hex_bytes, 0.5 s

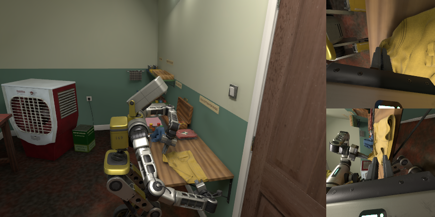R 223 786 989, -14 17 97, 36 93 -11, 13. L 25 746 1276, -32 94 -7, 95 32 1, 3. Base. Camera 1570, 1 31 95, 100 -3 0

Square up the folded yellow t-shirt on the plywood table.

800800800800800800E2383B9445F5725853797FFF800800800
